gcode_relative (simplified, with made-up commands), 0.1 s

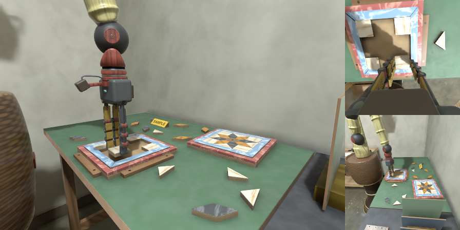R 391 -119 877, 0 1 -100, 5 -100 -1, 44. Camera 205 -588 1059, 62 76 -20, 77 -63 0

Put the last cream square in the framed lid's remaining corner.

G91 G1 X-0.4 Y-0.8 Z-0.3 A-0.1 B-0.1 C0.2 S40.6
